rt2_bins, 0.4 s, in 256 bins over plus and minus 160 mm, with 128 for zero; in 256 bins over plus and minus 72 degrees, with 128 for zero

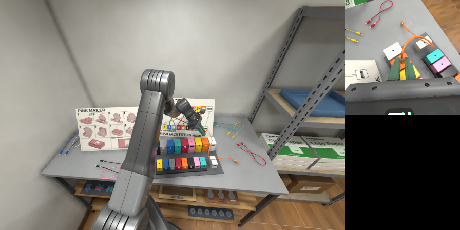R 254 -579 166, -59 -29 -76, -47 88 2, 10. Base. Head -38 39. Camera -101 -56 791, 62 -48 -62, -61 -79 0

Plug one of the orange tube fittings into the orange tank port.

0 128 128 126 128 128 128 255 128 128 128 128 128
